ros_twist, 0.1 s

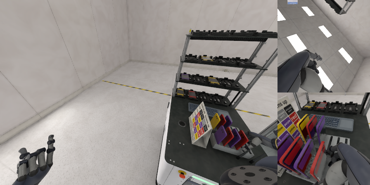R 203 -737 87, 29 54 -79, 76 -64 -16, 58, tips 15 -3 124, 15 97 126, 7 43 74, -10 40 66, -21 39 60. L 405 243 351, 83 11 55, 14 91 -39, 72, tips 15 12 123, 15 -106 123, 6 -44 74, -10 -41 66, -22 -39 59. Base. Head -20 34. Camera 133 -31 680, 77 -28 -57, -34 -94 0

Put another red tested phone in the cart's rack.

right_twist: {linear: {x: -0.002, y: 0.001, z: -0.009}, angular: {x: 0.00, y: 0.00, z: 0.00}}
right_gripper: {position: 0.059}
right_thumb: {thumb_x: 0.000, thumb_y: 0.000, thumb_z: 0.000}
right_index: {index_x: 0.000, index_y: 0.000, index_z: 0.000}
right_middle: {middle_x: 0.000, middle_y: 0.000, middle_z: 0.000}
right_ring: {ring_x: 0.000, ring_y: 0.000, ring_z: 0.000}
right_little: {little_x: 0.000, little_y: 0.000, little_z: 0.000}
left_twist: {linear: {x: 0.000, y: 0.000, z: 0.000}, angular: {x: 0.00, y: 0.00, z: 0.00}}
left_gripper: {position: 0.072}
left_thumb: {thumb_x: 0.000, thumb_y: 0.000, thumb_z: 0.000}
left_index: {index_x: 0.000, index_y: 0.000, index_z: 0.000}
left_middle: {middle_x: 0.000, middle_y: 0.000, middle_z: 0.000}
left_ring: {ring_x: 0.000, ring_y: 0.000, ring_z: 0.000}
left_little: {little_x: 0.000, little_y: 0.000, little_z: 0.000}
cmd_vel: {linear: {x: 0.000, y: 0.000}, angular: {z: 0.00}}
head: {pan: 0.00, tilt: 0.00}
